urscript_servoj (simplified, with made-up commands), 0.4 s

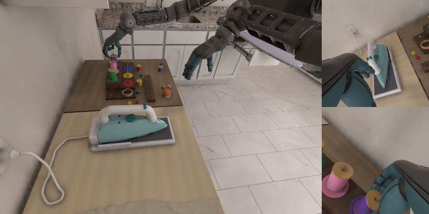R joints 27 49 -26 76 44 -52 14, 626 -465 114, 1 -1 -100, 100 -9 1, 43, tips 15 17 125, 24 75 125, 7 76 125, -10 42 59. L joints 78 39 -94 136 38 -93 97, 395 60 254, 0 0 -100, -100 0 0, 96, tips 15 12 123, 21 -106 124, 4 -106 125, -13 -107 122. Torso joints 550. Base. Camera 778 494 567, -34 -65 -68, -91 42 6
right: servoj([0.4754, 0.8474, -0.4568, 1.3306, 0.7722, -0.9037, 0.2483])
right: rq_move(140)
right: set_thumb([0.015, 0.017, 0.125])
right: set_index([0.024, 0.075, 0.125])
right: set_middle([0.007, 0.076, 0.125])
right: set_ring([-0.010, 0.042, 0.059])
left: servoj([1.3605, 0.6812, -1.6402, 2.3699, 0.6676, -1.6226, 1.6844])
left: rq_move(0)
left: set_thumb([0.015, 0.012, 0.123])
left: set_index([0.021, -0.106, 0.124])
left: set_middle([0.004, -0.106, 0.125])
left: set_ring([-0.013, -0.107, 0.122])
set_torso([0.550])
set_base([0.000, 0.000, 0.0000])

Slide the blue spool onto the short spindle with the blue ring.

right: servoj([0.4722, 0.8796, -0.4394, 1.3920, 0.7835, -0.9498, 0.2700])
right: rq_move(106)
right: set_thumb([0.015, 0.011, 0.124])
right: set_index([0.024, 0.082, 0.125])
right: set_middle([0.007, 0.083, 0.125])
right: set_ring([-0.010, 0.041, 0.065])
set_base([0.000, 0.000, -0.0002])
